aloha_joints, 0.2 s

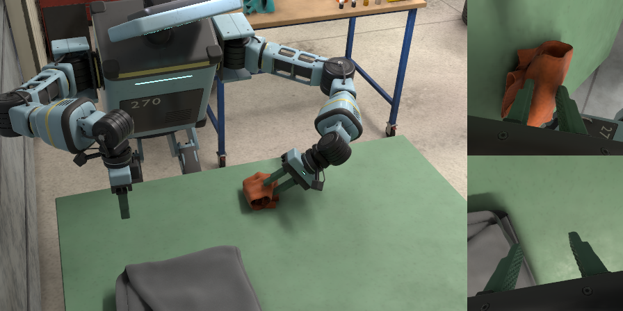R joints 133 33 -89 83 94 -95 -36, 598 -194 164, 9 -1 -100, -99 6 -9, 61. L joints 113 55 -92 87 138 -74 1, 507 222 50, -25 -74 -63, -21 -59 78, 29. Torso joints 351. Base. Camera 1702 -267 1091, -77 24 -59, 30 95 0
[1.968, 0.967, -1.605, 1.515, 2.401, -1.296, 0.012, 0.27, 2.314, 0.576, -1.556, 1.446, 1.649, -1.662, -0.633, 0.55, 0.351, 0.000, 0.000, 0.000]

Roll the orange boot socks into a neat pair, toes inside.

[1.968, 0.971, -1.600, 1.494, 2.404, -1.317, -0.003, 0.27, 2.314, 0.576, -1.556, 1.447, 1.649, -1.662, -0.632, 0.55, 0.351, 0.000, 0.000, 0.000]
